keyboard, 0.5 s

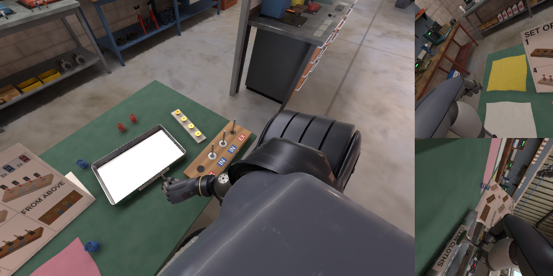R -141 576 214, -66 41 63, -69 0 -72, 0, tips 16 38 124, 17 55 126, 7 45 63, -11 43 56, -22 42 51. L -605 334 -295, 0 100 0, 100 0 -9, 96, tips 15 12 123, 21 -106 124, 4 -106 125, -13 -107 122, -28 -104 102. Base. Head -50 55. Camera 675, 0 82 57, 100 0 0

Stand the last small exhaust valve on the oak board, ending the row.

R> d44 r1 w29 i1 j1
